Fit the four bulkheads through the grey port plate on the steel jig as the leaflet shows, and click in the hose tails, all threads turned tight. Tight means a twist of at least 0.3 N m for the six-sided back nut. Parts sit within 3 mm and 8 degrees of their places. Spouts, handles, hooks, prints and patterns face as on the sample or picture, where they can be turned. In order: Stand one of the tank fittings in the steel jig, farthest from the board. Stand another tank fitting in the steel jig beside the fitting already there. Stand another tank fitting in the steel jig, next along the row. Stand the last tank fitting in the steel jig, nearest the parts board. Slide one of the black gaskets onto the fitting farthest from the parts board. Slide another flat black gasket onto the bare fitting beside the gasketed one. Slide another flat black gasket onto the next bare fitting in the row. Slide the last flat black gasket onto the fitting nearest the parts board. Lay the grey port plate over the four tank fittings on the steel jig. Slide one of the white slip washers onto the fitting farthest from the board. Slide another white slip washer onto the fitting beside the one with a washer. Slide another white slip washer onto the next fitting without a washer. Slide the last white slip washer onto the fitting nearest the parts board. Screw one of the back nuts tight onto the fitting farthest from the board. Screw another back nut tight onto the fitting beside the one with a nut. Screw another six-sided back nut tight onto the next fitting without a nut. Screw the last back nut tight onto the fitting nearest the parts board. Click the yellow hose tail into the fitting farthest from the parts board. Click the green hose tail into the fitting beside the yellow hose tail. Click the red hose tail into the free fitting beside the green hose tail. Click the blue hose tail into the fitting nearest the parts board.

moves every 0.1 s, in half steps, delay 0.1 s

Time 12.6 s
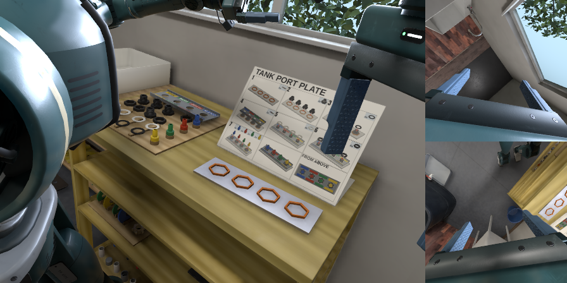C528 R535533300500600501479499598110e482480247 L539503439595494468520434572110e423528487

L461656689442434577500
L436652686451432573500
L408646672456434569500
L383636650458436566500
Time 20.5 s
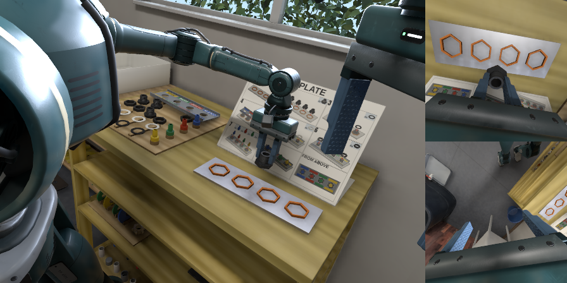C528 R535533300500600500479500598110e482480247 L550600420500600500425500566030e484540462

L568500410500502500500
L565502413
L560520418499502498500
L553538430501502497500
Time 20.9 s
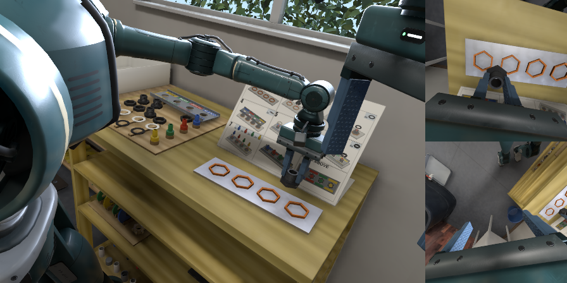C528 R535533300500600500479500598110e482480247 L564600401499600500425500566030e497540442

L532552458
L513554486500502500500
L503538501
hold
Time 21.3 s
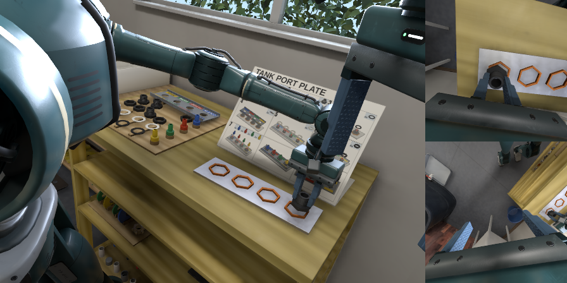C528 R535533300500600500479500598110e482480247 L570610393499600500426500567030e502545425

hold
hold
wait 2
L498500501
hold
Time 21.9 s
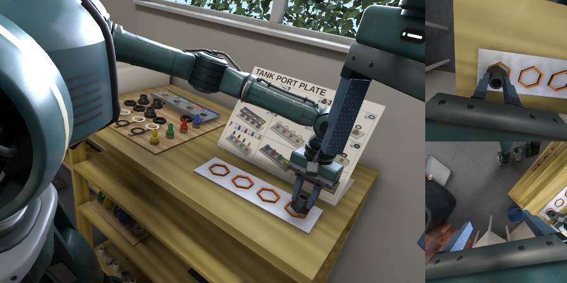C528 R535533300500600501479500598110e482480247 L570611394500600500426500567030e502546425

hold
hold
L496508506
L493514509
L495518509
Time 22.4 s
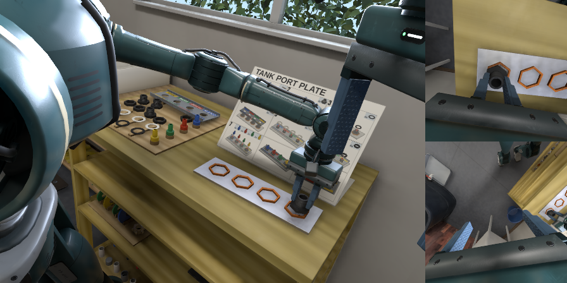C528 R535533300500600501479499598110e482480247 L569611394500600500426500567030e502546426

L498516505
L501510502
L500504500
hold
